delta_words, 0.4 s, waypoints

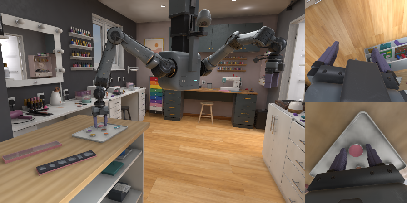R -332 380 1137, 0 100 0, 85 0 53, 54. L 639 90 981, 0 100 0, -76 0 -66, 94. Base. Camera 401, 0 19 98, 100 -2 0

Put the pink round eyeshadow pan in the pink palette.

R near 1 close 17 L right 0 B500500500
